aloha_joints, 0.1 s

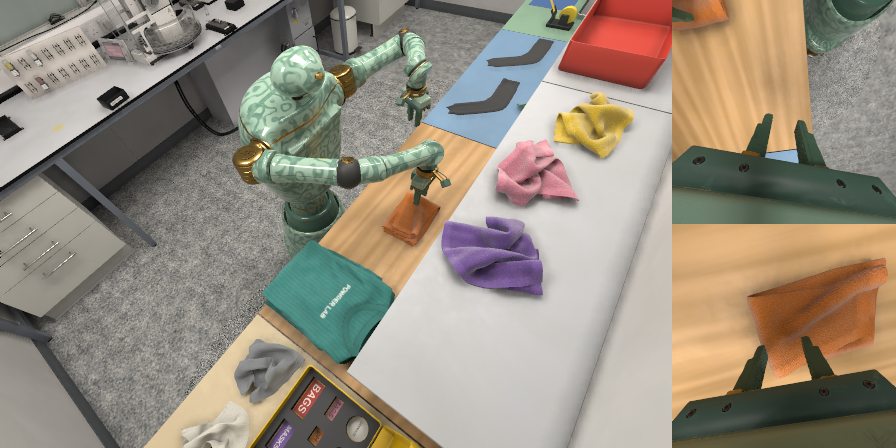R joints 104 -18 -108 49 -109 100 36, 524 102 61, -1 -11 -99, -2 -99 11, 48. L joints 115 75 -85 133 149 -126 -10, 369 314 201, 0 2 -100, -92 39 0, 32. Torso joints 245. Base. Camera 828 -627 1054, -42 39 -82, 80 59 -12
[2.006, 1.317, -1.483, 2.317, 2.594, -2.207, -0.171, 0.29, 1.817, -0.313, -1.889, 0.862, -1.903, 1.750, 0.626, 0.44, 0.245, 0.000, 0.000, 0.000]

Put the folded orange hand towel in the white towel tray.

[2.029, 1.321, -1.492, 2.334, 2.620, -2.216, -0.091, 0.29, 1.788, -0.396, -1.909, 0.728, -1.903, 1.758, 0.577, 0.44, 0.245, 0.000, 0.000, 0.000]
